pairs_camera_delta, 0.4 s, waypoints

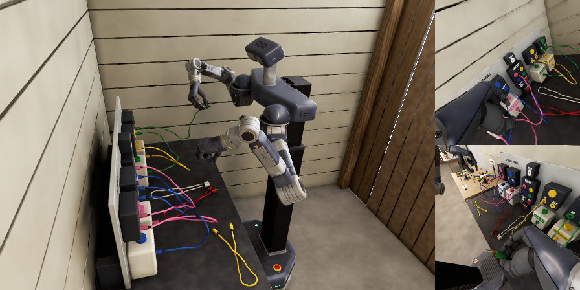R -69 -207 1639, 59 77 24, -59 61 -53, 8, tips 15 33 124, 24 57 126, 7 56 125, -10 43 56, -22 42 51. L -42 55 1143, -19 72 67, 95 31 -5, 12, tips 15 -28 124, 16 -66 125, 6 -44 75, -10 -40 66, -21 -39 59. Base. Camera 1014, 2 -86 -51

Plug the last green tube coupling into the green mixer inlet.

R: position x=+0 y=+0 z=-1 rotation rx=+0.1 ry=+0.0 rz=+0.1 grip=-8 thumb thumb_x=+2 thumb_y=+22 thumb_z=-8 index index_x=-2 index_y=-12 index_z=-4 middle middle_x=-1 middle_y=-10 middle_z=-5 ring ring_x=+0 ring_y=+0 ring_z=+0 little little_x=+1 little_y=-1 little_z=+1 | L: position x=+0 y=+1 z=-1 rotation rx=+0.2 ry=+0.0 rz=+0.1 grip=-1 thumb thumb_x=+0 thumb_y=+0 thumb_z=+0 index index_x=+0 index_y=+0 index_z=+0 middle middle_x=+0 middle_y=+0 middle_z=+0 ring ring_x=+0 ring_y=+0 ring_z=-1 little little_x=+1 little_y=+0 little_z=-1 | base forward=+7 left=+105 turn_left=-0.2
